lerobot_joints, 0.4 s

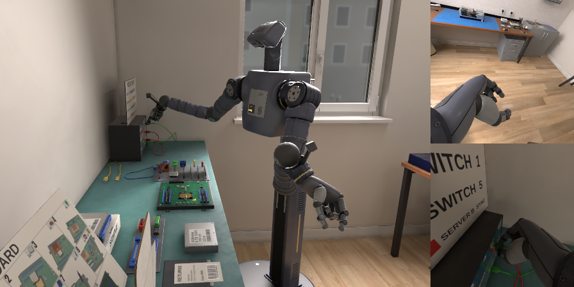R joints -10 56 44 71 14 -65 87, 334 -864 177, 47 -26 -84, -40 -91 6, 0, tips 12 37 124, 16 59 126, 7 45 63, -10 43 55, -22 42 50. L joints 19 9 43 108 -50 -99 114, 336 647 170, 37 62 -70, 92 -34 19, 17, tips 15 -24 124, 15 -69 125, 6 -43 74, -9 -40 65, -22 -39 59. Torso joints 789. Base. Camera 978 1169 577, -47 -85 -25, -87 49 1
{"right_j1.pos": -10.2, "right_j2.pos": 55.9, "right_j3.pos": 43.6, "right_j4.pos": 71.5, "right_j5.pos": 14.3, "right_j6.pos": -65.0, "right_j7.pos": 87.3, "right_grip.pos": 0, "right_thumb_x.pos": 12.0, "right_thumb_y.pos": 37.1, "right_thumb_z.pos": 123.7, "right_index_x.pos": 15.6, "right_index_y.pos": 58.9, "right_index_z.pos": 125.6, "right_middle_x.pos": 6.7, "right_middle_y.pos": 44.7, "right_middle_z.pos": 62.7, "right_ring_x.pos": -10.0, "right_ring_y.pos": 43.2, "right_ring_z.pos": 55.3, "right_little_x.pos": -22.1, "right_little_y.pos": 42.4, "right_little_z.pos": 50.2, "left_j1.pos": 19.0, "left_j2.pos": 9.5, "left_j3.pos": 42.6, "left_j4.pos": 108.3, "left_j5.pos": -49.6, "left_j6.pos": -98.6, "left_j7.pos": 113.7, "left_grip.pos": 18, "left_thumb_x.pos": 15.2, "left_thumb_y.pos": -24.4, "left_thumb_z.pos": 124.3, "left_index_x.pos": 15.2, "left_index_y.pos": -69.5, "left_index_z.pos": 125.3, "left_middle_x.pos": 6.1, "left_middle_y.pos": -43.0, "left_middle_z.pos": 73.7, "left_ring_x.pos": -9.4, "left_ring_y.pos": -39.6, "left_ring_z.pos": 65.5, "left_little_x.pos": -21.5, "left_little_y.pos": -38.7, "left_little_z.pos": 59.3, "t1.pos": 788.7, "forward.pos": 0.0, "left.pos": 0.0, "turn_left.pos": 0.0}

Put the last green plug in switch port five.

{"right_j1.pos": -8.6, "right_j2.pos": 57.2, "right_j3.pos": 40.0, "right_j4.pos": 69.5, "right_j5.pos": 14.5, "right_j6.pos": -63.4, "right_j7.pos": 89.0, "right_grip.pos": 0, "right_thumb_x.pos": 19.4, "right_thumb_y.pos": 70.1, "right_thumb_z.pos": 107.6, "right_index_x.pos": 22.7, "right_index_y.pos": 24.9, "right_index_z.pos": 107.3, "right_middle_x.pos": 6.7, "right_middle_y.pos": 44.7, "right_middle_z.pos": 62.8, "right_ring_x.pos": -10.1, "right_ring_y.pos": 43.3, "right_ring_z.pos": 55.0, "right_little_x.pos": -21.7, "right_little_y.pos": 42.4, "right_little_z.pos": 50.3, "left_j1.pos": 19.2, "left_j2.pos": 9.4, "left_j3.pos": 42.3, "left_j4.pos": 107.9, "left_j5.pos": -49.9, "left_j6.pos": -98.6, "left_j7.pos": 114.0, "left_grip.pos": 17, "left_thumb_x.pos": 15.2, "left_thumb_y.pos": -24.5, "left_thumb_z.pos": 124.3, "left_index_x.pos": 14.9, "left_index_y.pos": -69.8, "left_index_z.pos": 125.6, "left_middle_x.pos": 6.0, "left_middle_y.pos": -43.2, "left_middle_z.pos": 74.1, "left_ring_x.pos": -9.5, "left_ring_y.pos": -39.7, "left_ring_z.pos": 64.7, "left_little_x.pos": -21.4, "left_little_y.pos": -38.7, "left_little_z.pos": 59.4, "t1.pos": 789.5, "forward.pos": 0.1, "left.pos": 0.0, "turn_left.pos": 0.0}
